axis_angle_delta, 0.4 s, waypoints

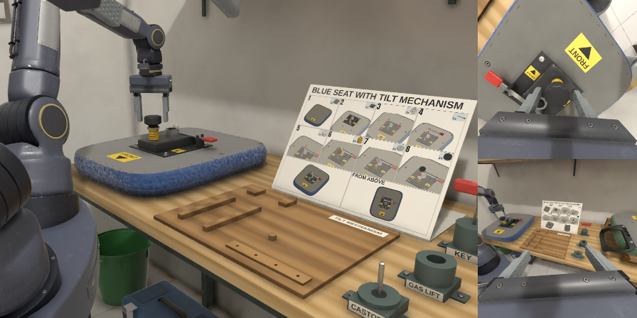R 283 -345 416, 62 67 -41, 75 -66 5, 110. L 316 526 165, 0 0 -100, -95 31 1, 64. Base. Camera 248 -724 391, 24 93 -28, 97 -25 0

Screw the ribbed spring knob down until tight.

right position: 0.0 0.0 0.0
left position: 0.0 0.1 2.3; rotation: 0.51 -0.86 0.04 1.0; gripper: 10.4
base: 0.0 0.0 0.0
